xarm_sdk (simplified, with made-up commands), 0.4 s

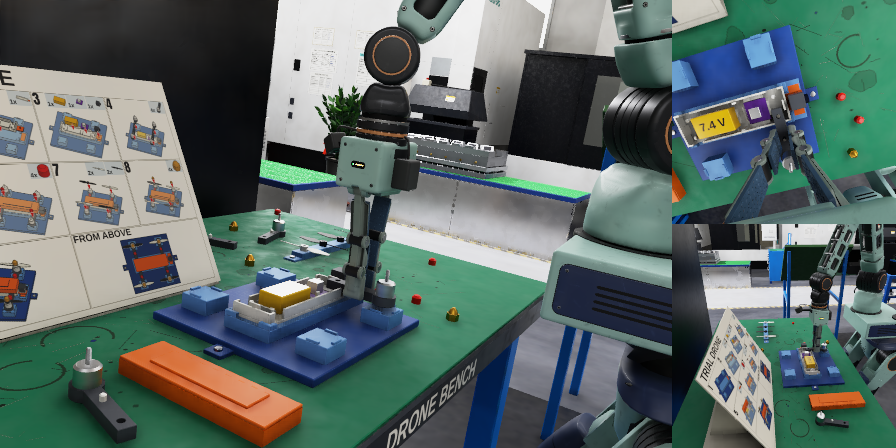R 323 167 55, -1 0 -100, -3 -100 0, 15. Base. Camera -10 855 287, 47 -86 -21, -85 -50 13
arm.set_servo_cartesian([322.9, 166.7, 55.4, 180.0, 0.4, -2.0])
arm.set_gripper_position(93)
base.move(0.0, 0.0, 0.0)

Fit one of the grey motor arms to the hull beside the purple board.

arm.set_servo_cartesian([322.7, 166.7, 53.2, 180.0, 0.3, -2.0])
arm.set_gripper_position(57)
base.move(-0.1, -0.2, 0.0)
